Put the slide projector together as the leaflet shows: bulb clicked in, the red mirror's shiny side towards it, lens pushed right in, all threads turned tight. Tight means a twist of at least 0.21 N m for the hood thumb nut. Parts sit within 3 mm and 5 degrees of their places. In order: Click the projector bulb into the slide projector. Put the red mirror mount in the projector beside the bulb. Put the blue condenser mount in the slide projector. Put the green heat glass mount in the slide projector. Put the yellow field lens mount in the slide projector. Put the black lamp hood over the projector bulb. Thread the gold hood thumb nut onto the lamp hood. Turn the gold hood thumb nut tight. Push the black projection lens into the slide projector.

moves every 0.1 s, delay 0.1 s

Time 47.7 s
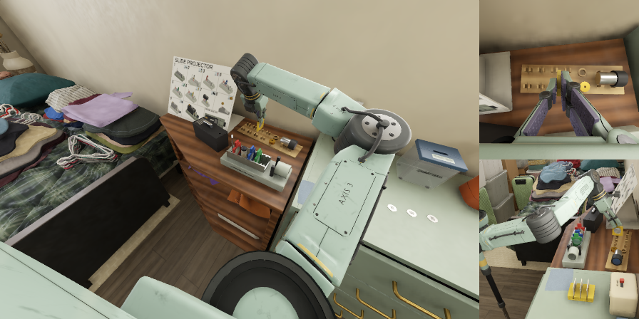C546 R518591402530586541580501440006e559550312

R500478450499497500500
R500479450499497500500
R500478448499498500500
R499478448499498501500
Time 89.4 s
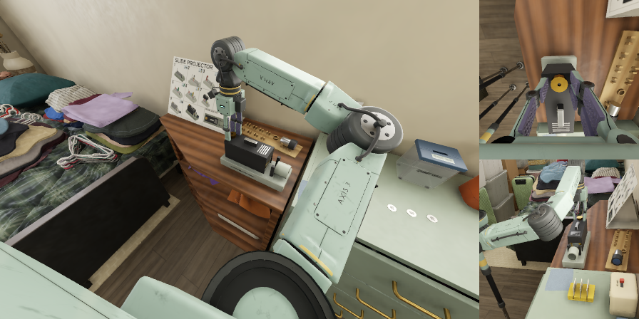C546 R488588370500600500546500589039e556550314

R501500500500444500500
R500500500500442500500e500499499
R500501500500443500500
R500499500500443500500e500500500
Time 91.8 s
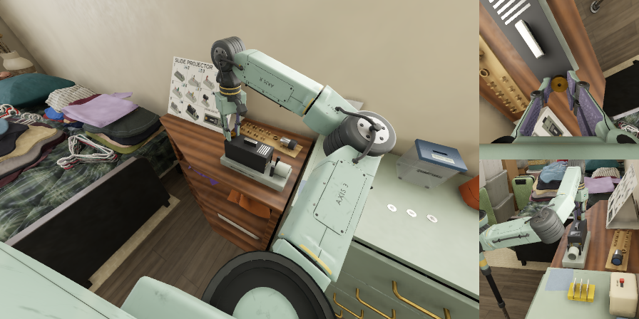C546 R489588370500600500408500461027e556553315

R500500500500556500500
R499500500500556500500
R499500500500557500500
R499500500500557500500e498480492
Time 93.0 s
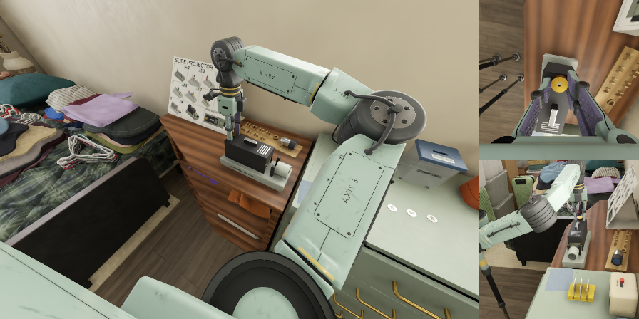C546 R489588370500600500545500589027e555541310

R500500500500558500500e500501501
R500500500500558500500
R500500500500557500500e500502501
R500500500500557500500e500501500
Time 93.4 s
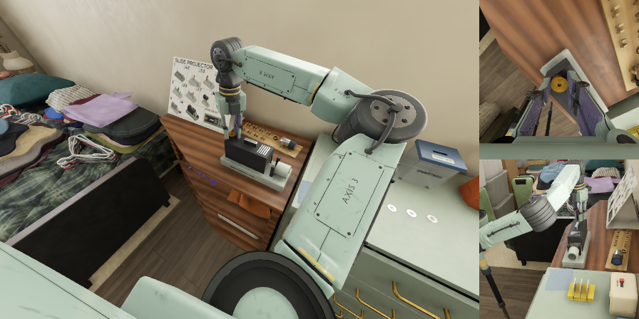C546 R488588369500600500596500528027e555540310

R500500500500558500500e501505502
R501500500500557500500e501501500
R501500500500558500500e500498499
R501500500500558500500e500499499
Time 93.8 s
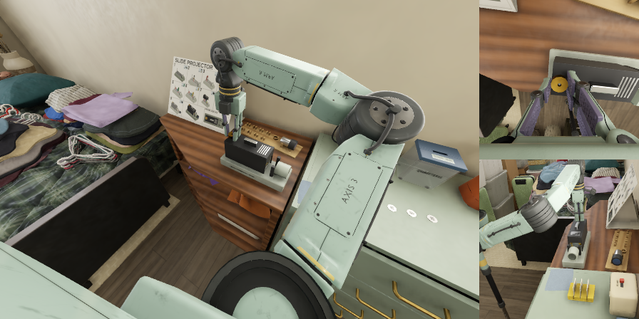C546 R488588370500600500586500449027e555541311

R500500500500558500500e501502500
R500500500500557500500e501504501
R500500499500557500500
R500500499500558500500e499489494
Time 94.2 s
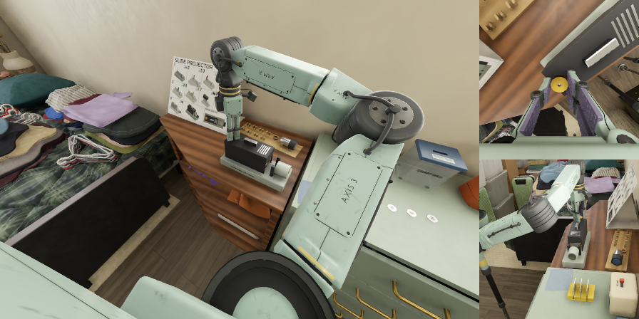C546 R489588370500600500520500402027e555541311

R500500499500553500500
R500500499500535500500
hold
R500500499500502500500
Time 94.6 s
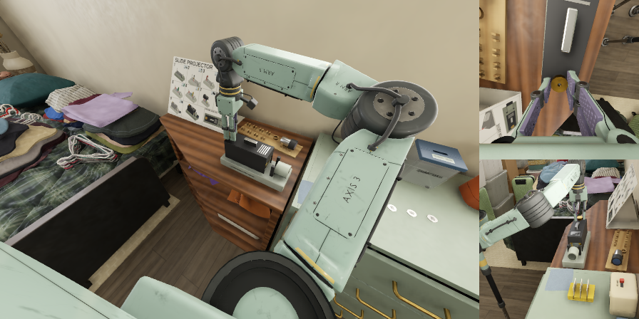C546 R489588370500600500460500408027e554536308

hold
hold
R500500499500499500511
hold
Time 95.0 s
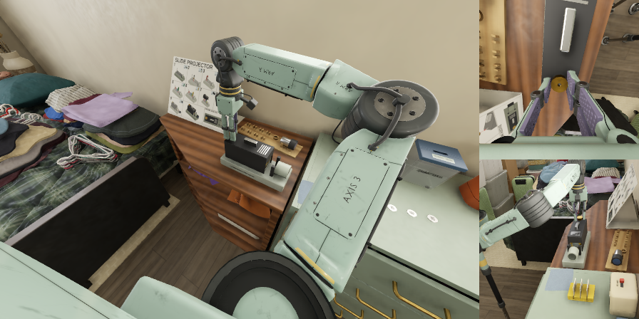C546 R489588370500600500460500409028e554536308

hold
hold
R500500501500496500500
R500500500500477500500
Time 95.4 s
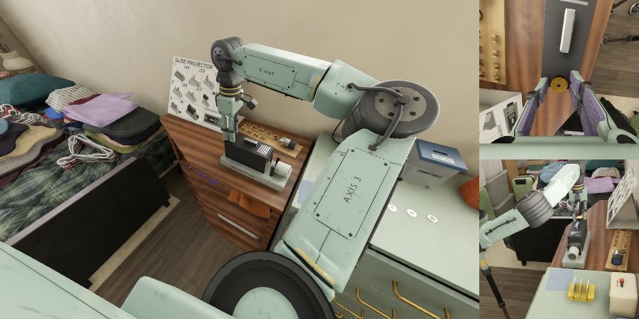C546 R489588370500600500461500408039e554536308

R499500500500456500500
R499500500500446500500
R500500500500444500500
R500500500500442500500e503520508
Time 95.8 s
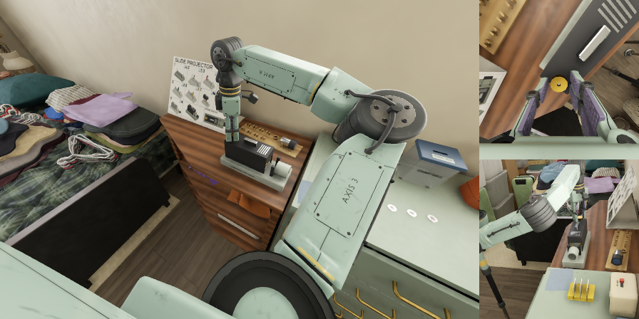C546 R489588370500600500531500405039e556542311

R500501500500443500500
R500501500500444500500
R500500500500443500500
R500500500500442500500e500506503
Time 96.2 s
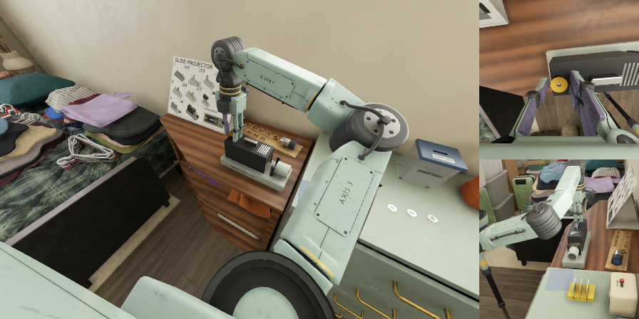C546 R489588369500600500590500457039e556549314

R500500501500442500500e499500501
R500500500500443500500
R500500500500442500500e500498499
R500500500500442500500
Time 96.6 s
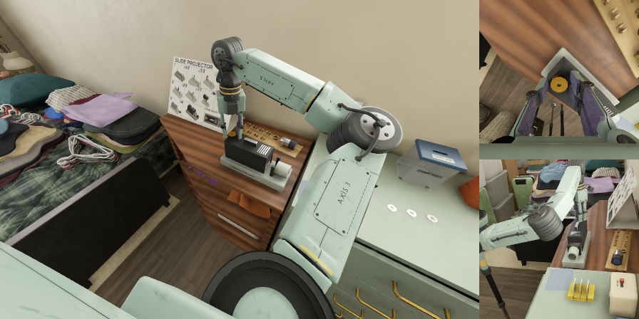C546 R489588370500600500596500528039e556550314

R500500500500443500500e500500500
R500500500500442500500e500498499
R500500500500444500500
R500500500500443500500e501499499
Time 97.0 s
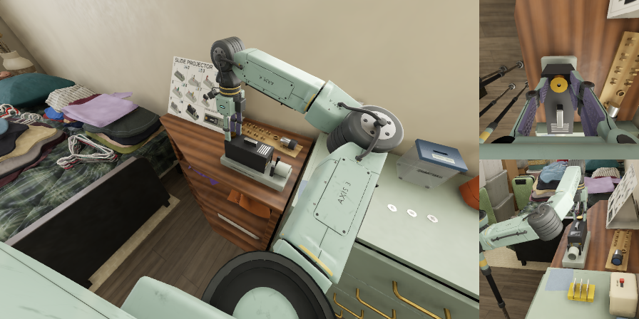C546 R489588370500600500545500590039e556549314

R500500500500443500500e501497498
R500500500500443500500
R500500500500442500500e500499499
R500500500500444500500
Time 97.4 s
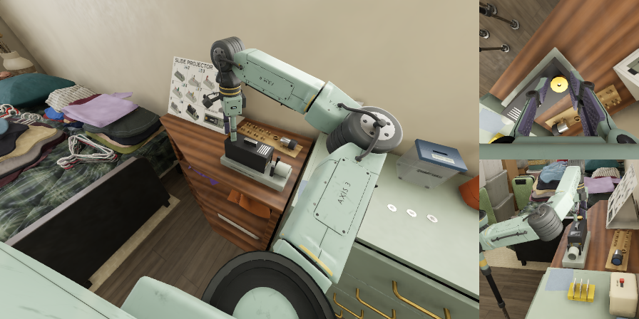C546 R488588370500600500464500593039e556550314

R500499500500444500500e500502501
R500500500500442500500e500497499
R500501500500442500500
R500500500500444500500e500500500
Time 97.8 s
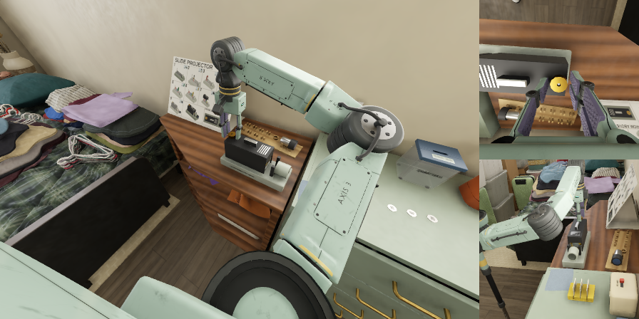C546 R489588370500600500407500537039e556549314

R500500500500444500500e500497499
R500500500500442500500
R500500500500447500500
R500500500500465500500
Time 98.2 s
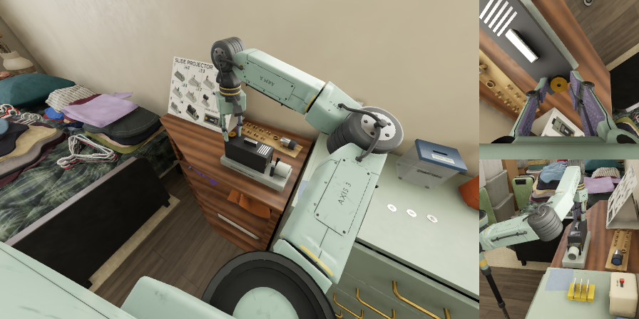C546 R489588370500600500409500458039e556550314

hold
R500500500
R500500500500500500462
hold
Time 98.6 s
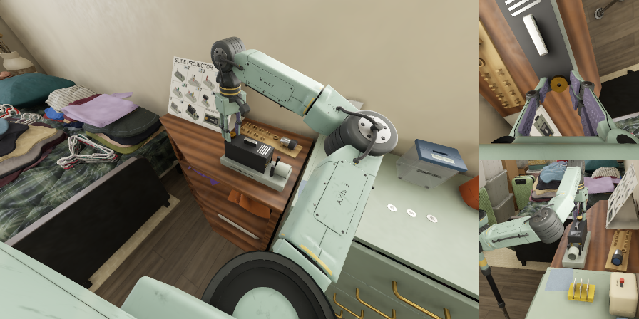C546 R489588370500600500420500441039e556552315

R500500500
hold
hold
hold
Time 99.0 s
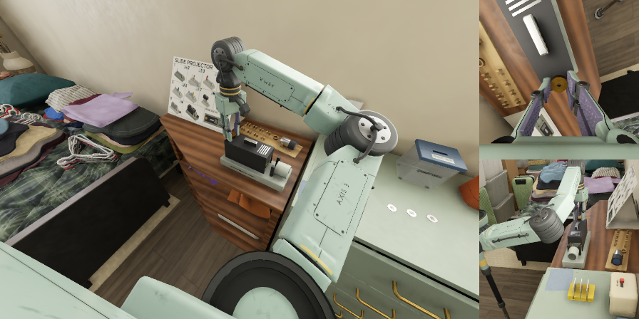C546 R489588370500600500420500440028e556552315

R500500500500503500500
R500500500500521500500
R500500500500540500500
R500500500500550500500
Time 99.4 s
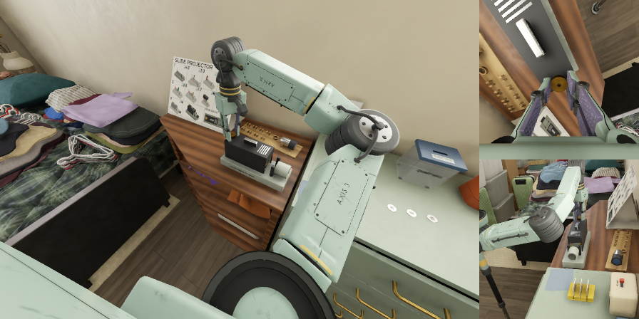C546 R489588370500600500410500457027e556552315

R500500500500552500500
R500500500500553500500
R500500500500552500500e498483493
R500500500500552500500
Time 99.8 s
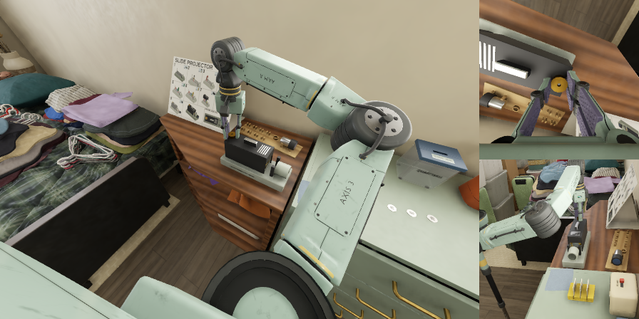C546 R489588370500600500404500529027e556546313

R500500500500552500500
R500500500500553500500e499496499
R500500500500553500500
R500500500500553500500e500497499
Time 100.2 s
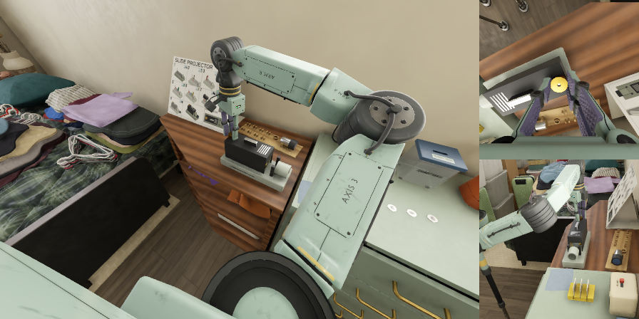C546 R489588370500600500450500587027e555541310

R500500500500551500500e500502501
R500500500500551500500
R500500500500552500500e501503501
R500500500500553500500
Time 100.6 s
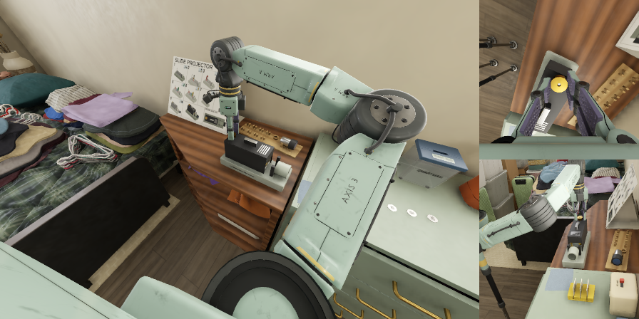C546 R488588370500600500522500598027e555540310

R500500500500549500500e501500499
R500500500500533500500
hold
hold
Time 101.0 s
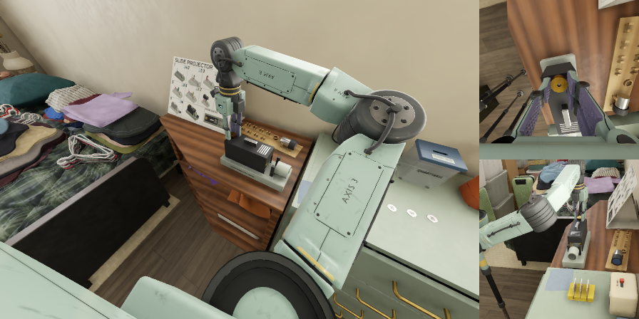C546 R488588370500600500569500573028e555541310

hold
R500500500500502500510
hold
hold
hold
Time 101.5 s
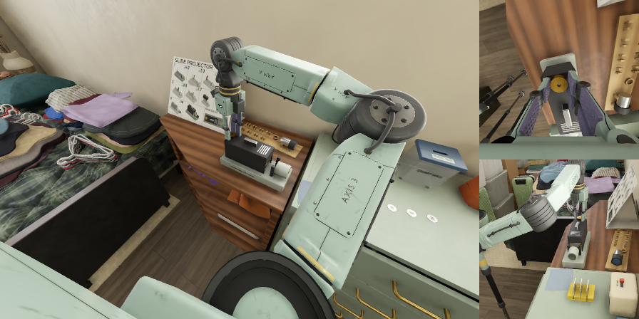C546 R489588370500600500570500572033e555540310

hold
hold
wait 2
R503486501
R508474503502500501519
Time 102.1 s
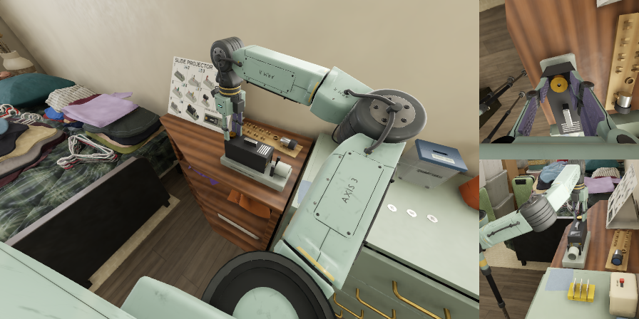C546 R489588370500600500570500571038e555540310

R523478511505498503500
R538493519508497505500
R547507522509497506500
R550513521509497507500
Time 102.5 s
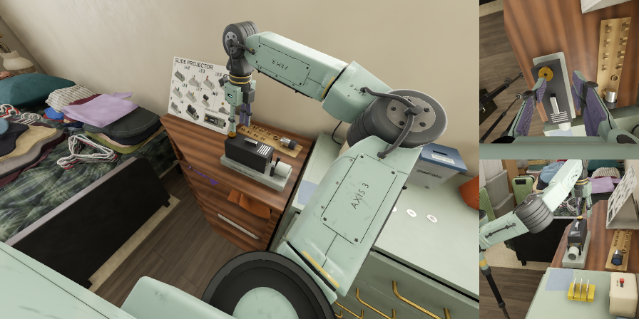C546 R497581374496600506569498573051e560540306

R551515518510497507500
R552516515510497506500
R554516511511496506500
R554515508510496506500
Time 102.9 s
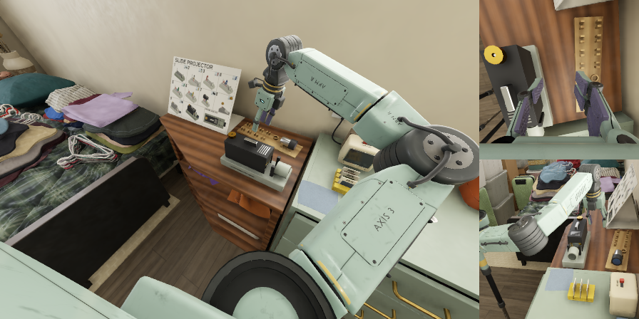C546 R518587382486597519566495575057e573550296

R554515504510497507500
R554515501510497507500
R554515497510497507500
R550515496509497506500
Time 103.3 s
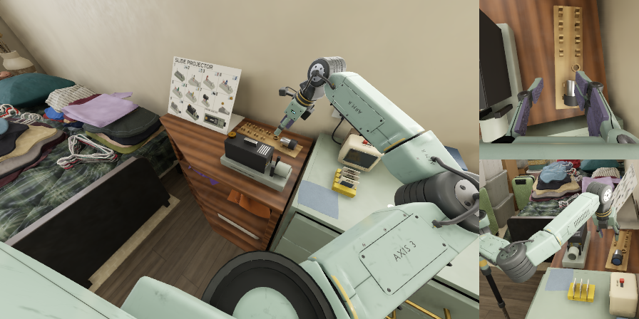C546 R541593384475591532562490577057e584563283

R536517496506498504500
R520517498503499502500
R508512499
R503506500501500500500
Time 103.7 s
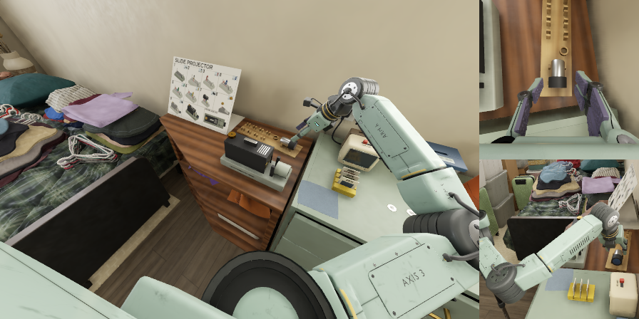C546 R556600383468586539561487578057e588574273

R501502500
hold
hold
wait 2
R500508500
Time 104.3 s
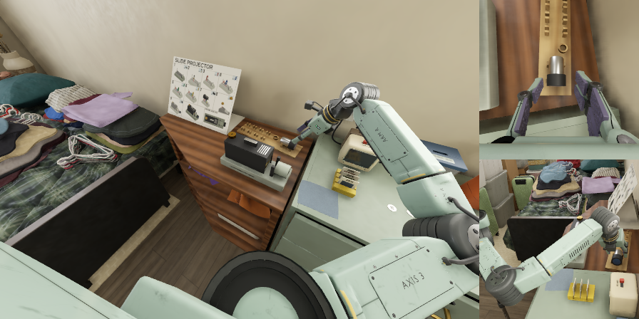C546 R557601383468586540561486578057e589575272

R500517500
R500522500
R500521501e500514499
R500520501e500514498
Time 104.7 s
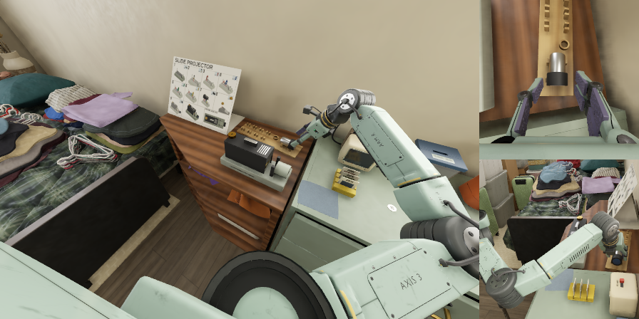C546 R557607383468586540561486578057e589578272

R499517500e500511498
R500511500
R500504500
hold
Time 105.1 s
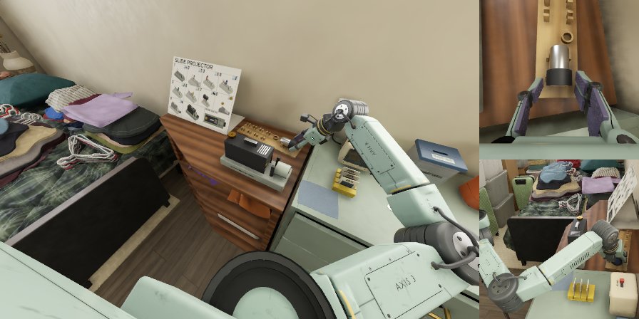C546 R557614383468586540561486578057e589583271

R500500500500500500460
R500499500500500500460
R500499500500500500460
R500500500500500500460
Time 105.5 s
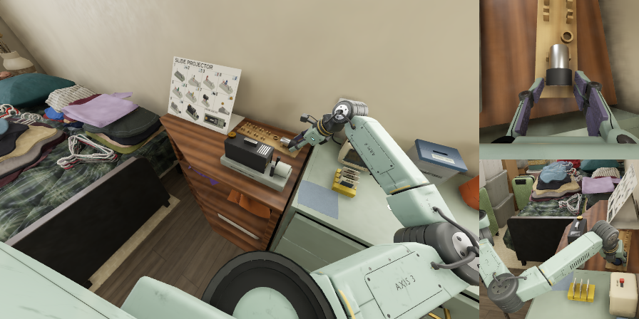C546 R557614383468586540561486578051e589583271

R500500500500500500460
R500500500500500500490
R500500500500500500490
R500500500500500500490
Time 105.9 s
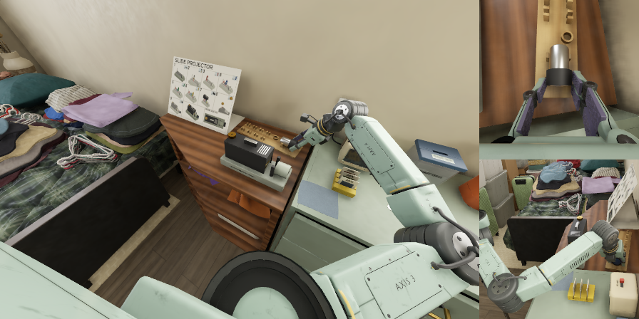C546 R557614383468586540561486578045e589583271

hold
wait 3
R500487500
R500474500
R500464500
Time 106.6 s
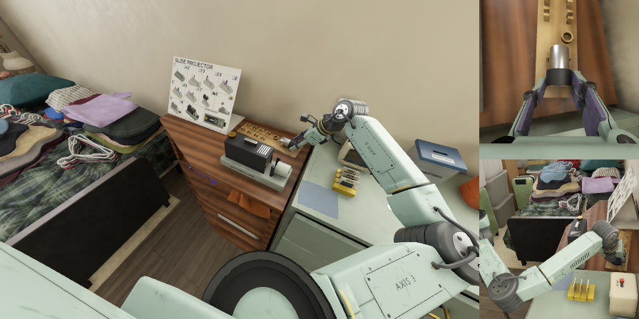C546 R557612383468586540561486578044e589582271

R500462499
R501461493
R502464484500499500500
R504476470500498500500
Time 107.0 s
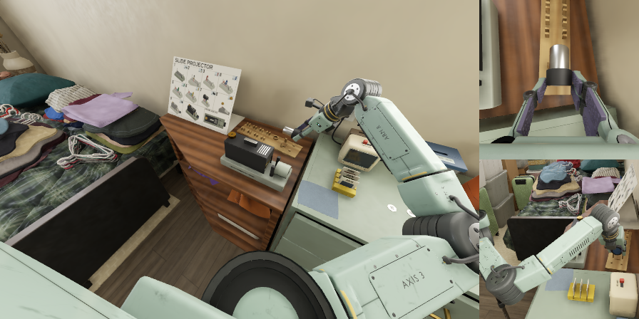C546 R558595381468586540561486578044e589572271

R505491458500497501500
R506506450500497501500
R507513447499497501500
R506517446499497501500
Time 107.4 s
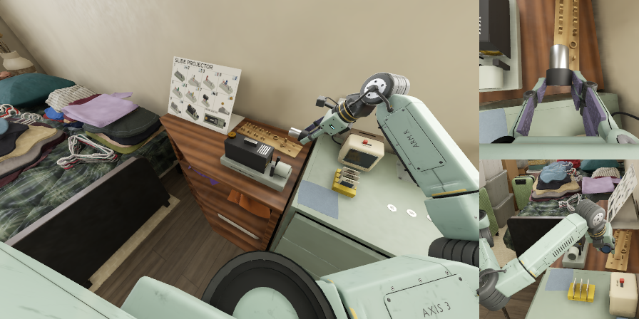C546 R559592366467586540558485580044e592574259

R506518446499496500500
R506518446499496500500
R505518447499497501500
R500518451499497501500
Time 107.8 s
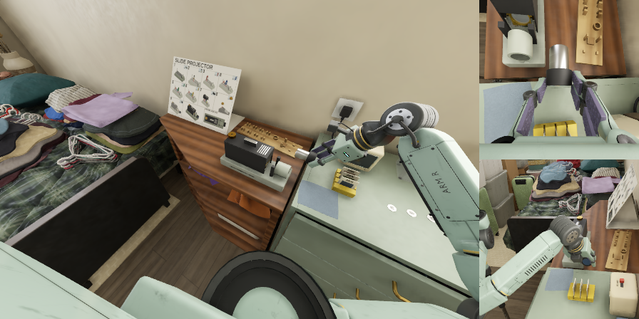C546 R562598344465586538554486583044e592582238

R492516459499497500500
R483511478499497500500
R479506497
R484503505
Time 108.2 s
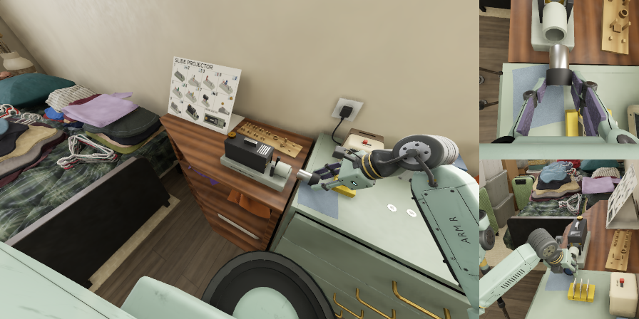C546 R559605328464586537552486584044e588590223

R492501504
hold
hold
hold
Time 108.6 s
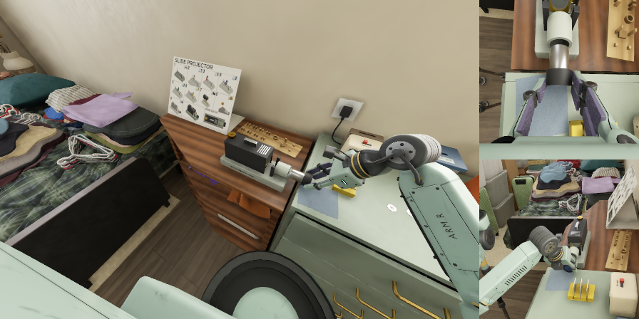C546 R555605329463586535551487585044e589589225

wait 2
R498500501
R496500503
R494500504
R492500505
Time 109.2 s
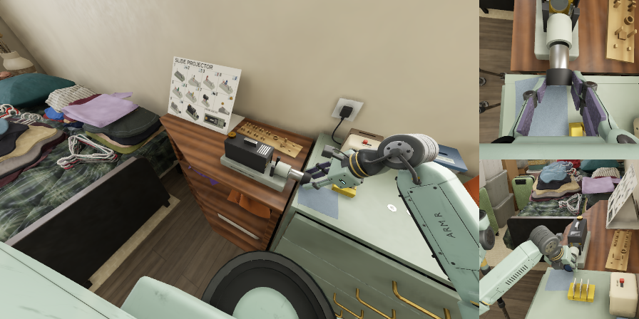C546 R554605330463586536551487585044e589589226

R489500506
R488500507
R488500507
R488500507
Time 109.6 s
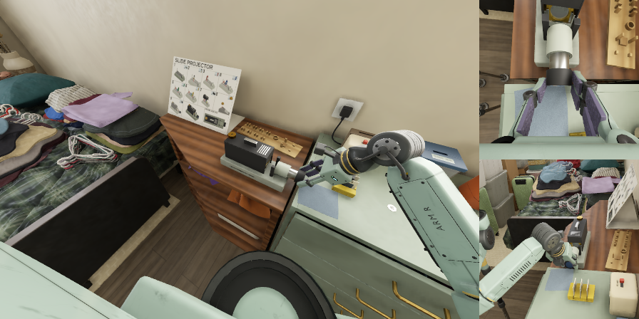C546 R550605332463586535551487585044e590588229

R487500508
R488499507
R492499505
R495500503
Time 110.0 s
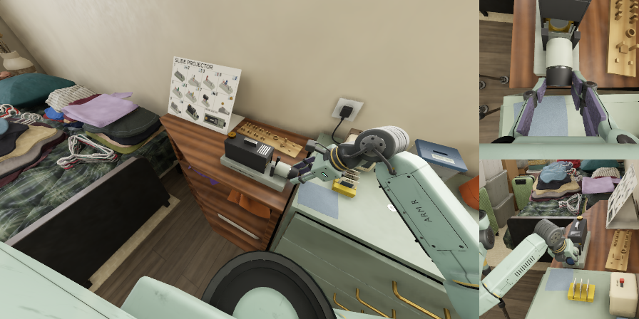C546 R545605335463586535551487585044e591587233

hold
R498500501
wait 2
R498500501500500500512
hold
